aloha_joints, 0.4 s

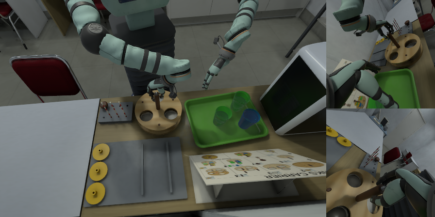R joints 77 14 -89 65 141 -131 -116, 405 -54 175, -1 1 -100, -63 -78 0, 28, tips 12 19 105, 20 59 105, 5 60 105. L joints 34 60 -45 107 91 -60 -2, 433 198 203, 0 0 -100, -49 87 0, 81, tips 13 10 103, 18 -89 104, 3 -89 105. Torso joints 344. Base. Camera 829 -149 756, -51 14 -85, 33 94 -4
[0.597, 1.041, -0.785, 1.868, 1.591, -1.045, -0.042, 1.00, 0.013, 0.010, 0.103, 0.018, -0.089, 0.104, 0.003, -0.089, 0.105, 1.345, 0.239, -1.558, 1.135, 2.462, -2.294, -2.021, 0.35, 0.012, 0.019, 0.105, 0.020, 0.059, 0.105, 0.005, 0.060, 0.105, 0.344, 0.000, 0.000, 0.000]

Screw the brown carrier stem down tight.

[0.597, 1.039, -0.786, 1.865, 1.591, -1.045, -0.044, 1.00, 0.013, 0.010, 0.103, 0.018, -0.089, 0.104, 0.003, -0.089, 0.105, 1.319, 0.261, -1.567, 1.376, 2.176, -2.397, -2.325, 0.20, 0.012, 0.025, 0.105, 0.020, 0.056, 0.105, 0.005, 0.055, 0.105, 0.344, 0.000, 0.000, 0.000]
